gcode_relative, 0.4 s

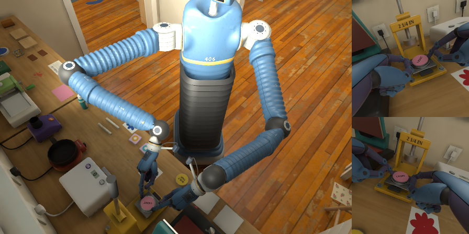R 777 -287 28, 45 20 -87, 63 -76 16, 0, tips 35 90 107, 31 118 142, 6 30 68, -9 29 62. L 840 -227 28, -20 -45 -87, -76 63 -16, 0, tips 34 -90 106, 31 -117 143, 6 -31 68, -9 -29 62. Camera 1165 -194 1008, -61 0 -80, 1 100 -1

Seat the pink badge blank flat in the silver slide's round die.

T1 G91 G1 X-3.0 Y-4.1 Z0.2
T1 M100 (index) -1.5 -0.1 0.3
T2 G91 G1 X4.3 Y3.8 Z0.4 A0.0 B0.1 C-0.2 S0.0
T2 M100 (index) -1.2 -1.1 0.3
